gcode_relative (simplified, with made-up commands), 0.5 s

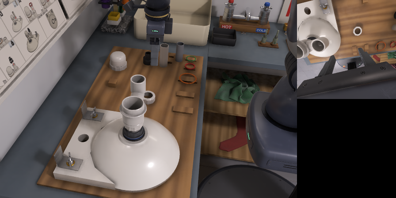R 492 -6 1022, 0 0 -100, 12 -99 0, 70. Base. Camera 364 744 1494, 14 -75 -65, -98 -21 2

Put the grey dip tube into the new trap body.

G91 G1 X-15.3 Y-111.6 Z-21.8 A0.0 B0.0 C0.0 S47.0
